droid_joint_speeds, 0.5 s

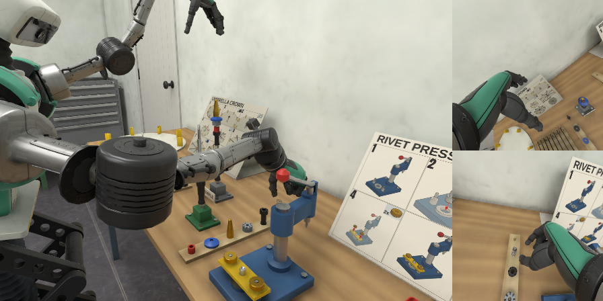R joints 85 51 -83 86 -117 47 -117, 663 -206 108, 7 37 -93, 98 -22 -2, 15, tips 15 26 125, 15 68 126, 6 43 74, -10 40 66, -21 39 60. L joints 113 12 -31 58 37 -115 21, 600 157 534, 0 0 -100, -100 0 0, 96, tips 15 12 123, 21 -106 124, 4 -106 125, -13 -107 122, -28 -104 102. Torso joints 210. Base. Camera 211 -779 468, 42 85 -32, 90 -44 -1

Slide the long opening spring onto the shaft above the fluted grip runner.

[-0.03, -0.07, -0.01, -0.08, -0.02, -0.04, 0.00, 0.85, 0.000, 0.000, 0.000, 0.000, 0.000, 0.000, 0.000, 0.000, 0.000, 0.000, 0.000, 0.000, 0.000, 0.000, 0.000, 0.00, 0.00, 0.00, 0.00, 0.00, 0.00, 0.00, 0.00, 0.000, 0.000, 0.000, 0.000, 0.000, 0.000, 0.000, 0.000, 0.000, 0.000, 0.000, 0.000, 0.000, 0.000, 0.000, 0.000, 0.000, 0.000, 0.000]
